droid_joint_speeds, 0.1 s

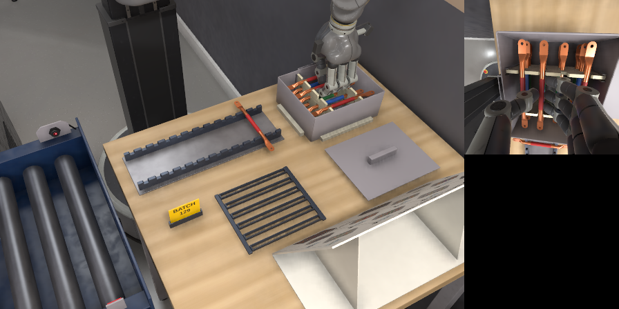R joints -17 47 21 101 -31 47 37, 500 305 920, -9 0 -100, 100 -3 -9, 8, tips 0 -17 176, 30 15 178, 0 15 178, -30 15 178. Torso joints 863. Base. Camera 1222 -352 1714, -58 30 -75, 47 88 -1

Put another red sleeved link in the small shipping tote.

[0.00, 0.00, 0.00, 0.00, 0.00, 0.00, 0.00, 0.92, 0.000, 0.000, 0.000, 0.000, 0.000, 0.000, 0.000, 0.000, 0.000, 0.000, 0.000, 0.000, 0.000, 0.000, 0.000, 0.00]
